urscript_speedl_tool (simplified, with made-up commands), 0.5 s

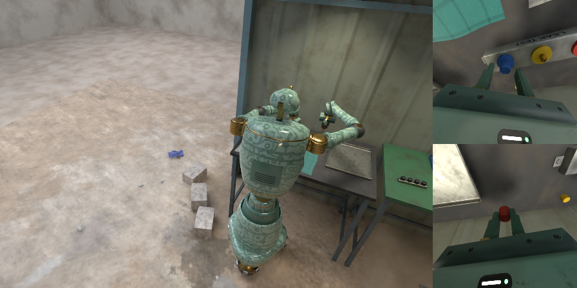R 863 1058 1670, 11 95 28, -93 1 36, 22. L 642 1126 1732, 16 98 12, -57 -1 82, 44. Base. Camera 1206, 1 60 80, 100 -2 0

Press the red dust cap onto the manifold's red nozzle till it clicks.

right: speedl(in_tool([0.000, 0.169, 0.000, 0.00, 0.00, 0.00]), a=5)
right: rq_move(255)
left: speedl(in_tool([0.148, 0.062, -0.060, 0.04, 0.09, 0.49]), a=5)
left: rq_move(147)
set_base([0.000, 0.000, 0.000])
